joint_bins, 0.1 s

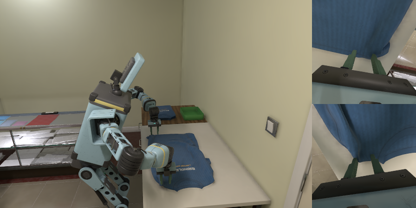R joints 113 70 -115 124 -104 69 -35, 372 -335 39, -1 1 -100, 100 2 -1, 39. L joints 103 64 -106 129 71 -74 -21, 359 276 36, 1 0 -100, -100 -1 -1, 45. Torso joints 440. Base. Camera 242 -1270 875, 8 94 -34, 100 -9 -1

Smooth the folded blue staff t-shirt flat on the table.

126 127 127 127 126 126 129 90 126 127 127 127 126 129 129 103 128 128 128 128
